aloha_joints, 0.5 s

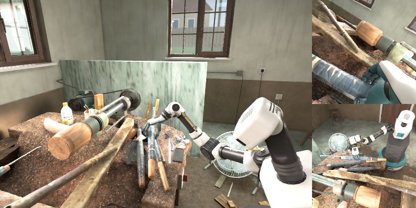R joints 79 45 82 70 -92 -13, 683 -424 160, 15 27 -95, 90 36 25, 36, tips 15 19 125, 21 70 125, 4 69 126, -12 69 122, -28 67 109. Torso joints 44. Camera 400 491 679, 25 -92 -31, -96 -26 -1
[1.385, 0.790, 1.428, 1.227, -1.614, -0.227, 0.37, 0.015, 0.019, 0.125, 0.021, 0.070, 0.125, 0.004, 0.069, 0.126, -0.012, 0.069, 0.122, -0.028, 0.067, 0.109, 0.044]

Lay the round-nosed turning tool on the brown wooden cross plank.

[1.464, 0.474, 1.581, 0.872, -1.720, 0.019, 0.22, 0.015, 0.052, 0.115, 0.021, 0.055, 0.121, 0.005, 0.060, 0.122, -0.012, 0.066, 0.121, -0.028, 0.065, 0.109, 0.044]
